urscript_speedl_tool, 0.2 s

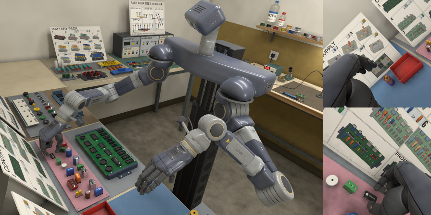R -358 706 790, 0 100 0, -75 0 -66, 12, tips 15 27 124, 15 65 125, 6 44 74, -10 40 66, -21 39 60. L 60 550 531, -17 98 -9, 86 20 48, 96, tips 15 12 123, 21 -106 124, 4 -106 125, -13 -107 122, -28 -104 102. Base. Camera 741, 7 48 87, 99 -14 0

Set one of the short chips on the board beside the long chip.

speedl(in_tool([-0.002, 0.000, 0.048, 0.00, 0.00, 0.00]), a=5) # right
rq_move(236) # right
set_thumb([0.001, 0.021, 0.000]) # right
set_index([0.002, -0.015, 0.005]) # right
set_middle([0.000, 0.000, 0.000]) # right
set_ring([0.000, 0.000, 0.000]) # right
set_little([0.000, 0.000, 0.000]) # right
speedl(in_tool([0.000, 0.000, 0.000, 0.00, 0.00, 0.00]), a=5) # left
rq_move(0) # left
set_thumb([0.000, 0.000, 0.000]) # left
set_index([0.000, 0.000, 0.000]) # left
set_middle([0.000, 0.000, 0.000]) # left
set_ring([0.000, 0.000, 0.000]) # left
set_little([0.000, 0.000, 0.000]) # left
set_base([0.000, 0.000, 0.00])
